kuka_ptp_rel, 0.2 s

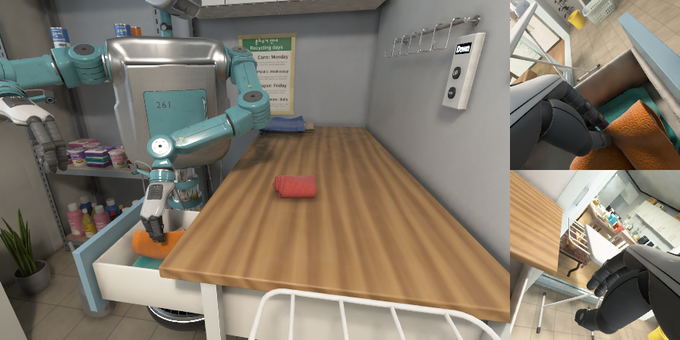R joints 62 75 -54 120 73 -43 12, 505 -262 1008, 23 15 -96, 80 54 27, 31, tips 15 24 124, 21 70 125, 4 70 125. L joints 73 -3 -105 82 31 -68 85, 445 -112 774, -4 1 -100, -95 31 4, 1, tips 13 -32 125, 22 -49 125, 3 -49 126. Torso joints 292. Base. Camera 1058 -77 1163, -87 33 -36, 36 93 -2

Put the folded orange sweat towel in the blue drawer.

R: PTP_REL {A1 0.07, A2 0.08, A3 0.06, A4 0.07, A5 0.11, A6 -0.04, A7 -0.01}
R: GRIP(30.4)
L: PTP_REL {A1 -2.93, A2 -0.83, A3 3.03, A4 -4.62, A5 -1.57, A6 2.78, A7 -5.71}
L: GRIP(0.0)
